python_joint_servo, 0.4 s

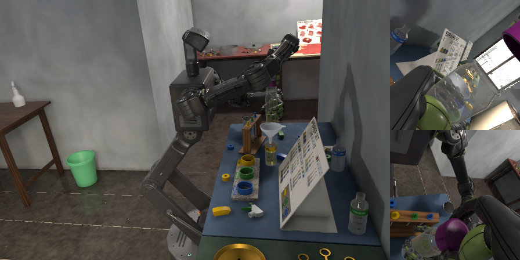R joints 111 6 -84 68 141 -89 -64, 393 80 1162, 0 0 -100, -69 72 0, 47, tips 15 15 124, 24 76 125, 7 78 125, -10 43 56, -22 42 51. L joints 30 41 -34 105 128 -59 20, 372 48 1025, -65 -76 -5, -76 65 3, 24, tips 15 -14 123, 23 -60 127, 6 -47 124, -12 -57 120, -27 -74 109. Torso joints 403. Base. Camera 392 -1496 1642, -23 88 -41, 97 20 -11
right.servo_j([1.942, 0.108, -1.473, 1.185, 2.462, -1.561, -1.123])
right.gripper.move(0.047)
right.move_thumb(0.015, 0.015, 0.124)
right.move_index(0.024, 0.076, 0.125)
right.move_middle(0.007, 0.078, 0.125)
right.move_ring(-0.010, 0.043, 0.056)
right.move_little(-0.022, 0.042, 0.051)
left.servo_j([0.530, 0.723, -0.586, 1.838, 2.228, -1.035, 0.353])
left.gripper.move(0.024)
left.move_thumb(0.015, -0.014, 0.123)
left.move_index(0.023, -0.060, 0.127)
left.move_middle(0.006, -0.047, 0.124)
left.move_ring(-0.012, -0.057, 0.120)
left.move_little(-0.027, -0.074, 0.109)
torso.move(0.403)
base.move(0.000, 0.000, 0.000)

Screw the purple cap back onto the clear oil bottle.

right.servo_j([1.957, 0.096, -1.459, 1.154, 2.467, -1.587, -1.119])
right.gripper.move(0.033)
right.move_thumb(0.021, 0.058, 0.110)
right.move_index(0.022, 0.055, 0.120)
right.move_middle(0.006, 0.057, 0.119)
right.move_ring(-0.010, 0.042, 0.056)
right.move_little(-0.021, 0.042, 0.051)
left.servo_j([0.533, 0.725, -0.588, 1.839, 2.225, -1.034, 0.356])
left.gripper.move(0.009)
left.move_thumb(0.019, -0.053, 0.113)
left.move_index(0.019, -0.030, 0.114)
left.move_middle(0.005, -0.040, 0.120)
left.move_ring(-0.012, -0.055, 0.119)
left.move_little(-0.027, -0.073, 0.109)
